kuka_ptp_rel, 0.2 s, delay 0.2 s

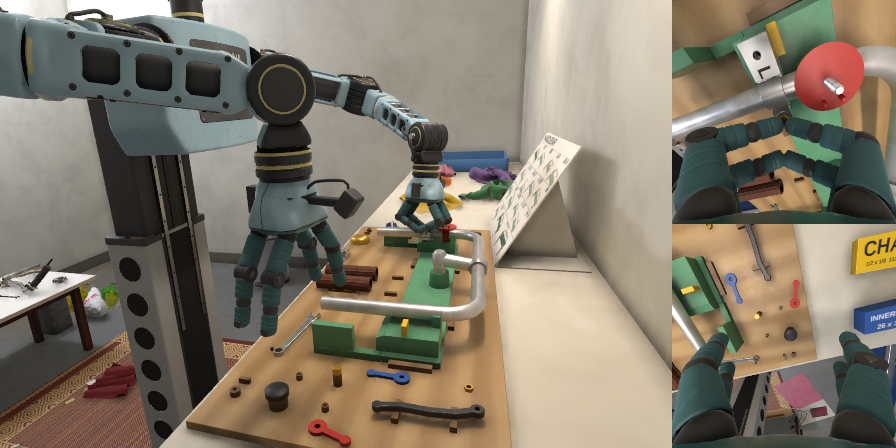R joints 80 83 -92 115 -96 80 -42, 397 -376 164, -1 0 -100, -26 -96 0, 112, tips 19 -66 131, 19 66 131, -19 66 131, -19 -66 131. L joints 75 40 -98 89 -95 68 27, 481 152 74, -5 -11 -99, 93 -38 0, 0, tips 19 8 109, 19 -8 109, -19 -6 108, -19 6 108. Torso joints 748. Base. Camera 585 -776 364, -31 91 -26, 95 30 -6

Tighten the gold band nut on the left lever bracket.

L: PTP_REL {A1 1.66, A2 -1.07, A3 -2.31, A4 -0.52, A5 -0.12, A6 1.79, A7 -24.03}
L: GRIP(0.1)
L: SET_index({index_x 0.0, index_y 1.1, index_z -0.2})
